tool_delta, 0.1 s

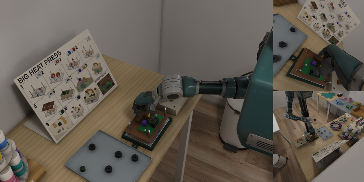R 22 933 897, 1 100 1, -83 0 55, 24, tips 15 20 125, 15 74 125, 6 44 74, -10 40 66, -22 39 60. Base. Camera 1024, -1 66 75, 100 1 0

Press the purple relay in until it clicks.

R500513501500500500499t500500500i500500500m500500500r500500500l500500500 B500500500
